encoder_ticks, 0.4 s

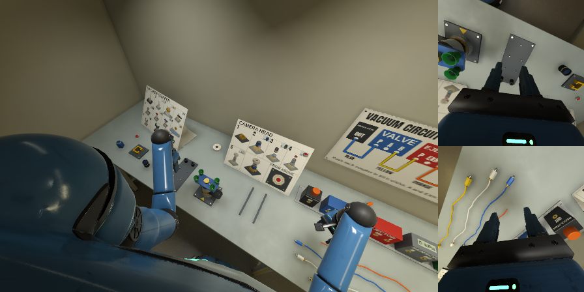R joints 10 3 110 0 -113 35, 436 -278 162, 0 0 -100, 71 70 0, 54. L joints 34 10 104 -1 -114 -30, 412 447 182, -1 1 -100, -8 100 1, 38. Torso joints 845. Base. Camera 99 33 916, 57 28 -77, 44 -90 0
2161,2079,3298,2048,767,2451,54,2440,2162,3236,2039,748,1705,38,845,0,0,2048

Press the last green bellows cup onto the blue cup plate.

done
